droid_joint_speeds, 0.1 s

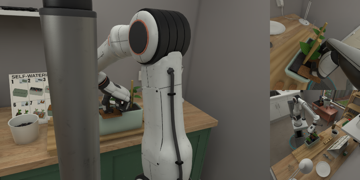R joints -32 5 112 -65 80 99, 555 138 152, 16 6 -99, 37 -93 0, 13, tips 25 43 154, 24 91 156, 9 63 93, -14 59 83, -31 58 75. Torso joints 527. Base. Camera -253 102 579, 93 -6 -35, -5 -100 5

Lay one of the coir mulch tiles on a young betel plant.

[0.00, 0.00, 0.00, 0.00, 0.00, 0.00, 0.91, 0.000, -0.020, 0.006, 0.000, 0.015, 0.000, 0.000, 0.000, 0.000, 0.000, 0.000, 0.000, 0.000, 0.000, 0.000, 0.000, 0.000, 0.000, 0.00]
